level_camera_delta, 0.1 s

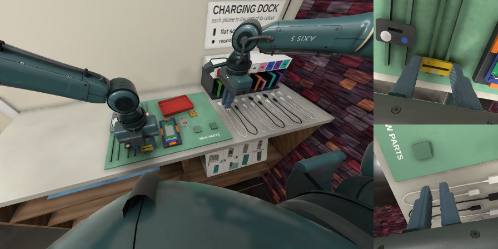R 147 287 370, 0 100 1, -27 -1 96, 12. L -140 368 233, 1 100 0, 96 -1 27, 41. Base. Head -15 47. Camera 395, 0 74 68, 100 0 0

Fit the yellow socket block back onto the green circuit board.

L503483501500500500490 B500500500
